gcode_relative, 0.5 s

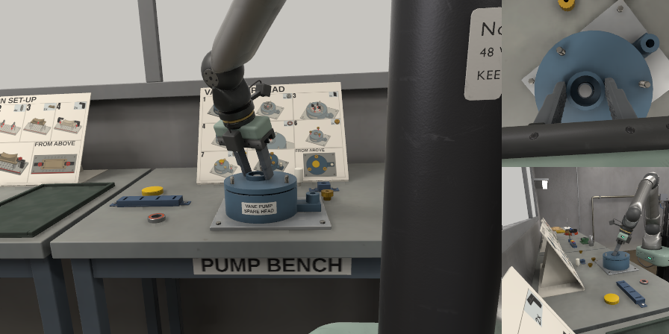R 501 277 93, 33 -22 -92, -55 -83 0, 47. Camera -237 225 272, 97 9 -22, 8 -100 -4

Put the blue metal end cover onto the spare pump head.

G91 G1 X-0.2 Y-0.5 Z-4.5 A0.0 B0.0 C0.0 S59.9
